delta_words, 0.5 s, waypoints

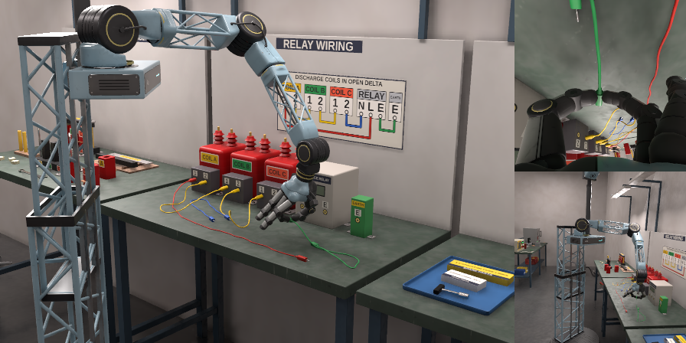R 109 702 2103, -25 93 27, -89 -11 -44, 5, tips 0 -17 157, 30 114 165, 0 12 161, -30 103 173. Base. Camera 763, 0 24 97, 100 0 0

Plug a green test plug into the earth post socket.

R right 47 up 63 near 36 tipnear 3 cw 27 tipleft 13 close 5t500521486i500485509m500466473r500504497 B500500500
